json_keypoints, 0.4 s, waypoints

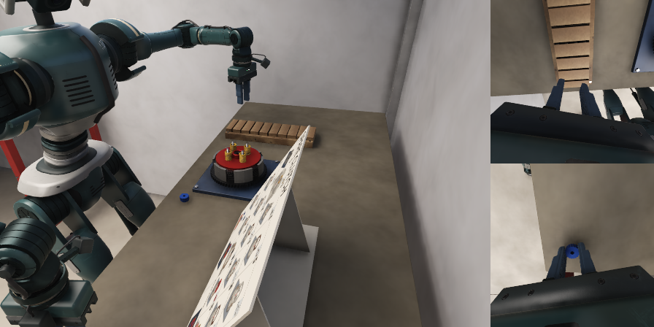R 349 -455 23, -1 -1 -100, 97 25 -1, 23. L 395 393 138, 0 0 -100, -31 -95 0, 30. Base. Camera 723 -650 531, -26 81 -52, 96 28 -3
{"right": {"points": [350.8, -453.5, 142.5, 328.7, -460.1, 22.8, 370.2, -449.4, 22.2]}, "left": {"points": [395.3, 393.4, 257.7, 387.4, 369.9, 137.7, 402.6, 417.1, 137.7]}, "base": [0.0, 0.0, 0.000]}

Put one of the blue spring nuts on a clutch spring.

{"right": {"points": [363.3, -403.3, 173.6, 353.0, -408.8, 53.7, 371.1, -400.3, 53.4]}}
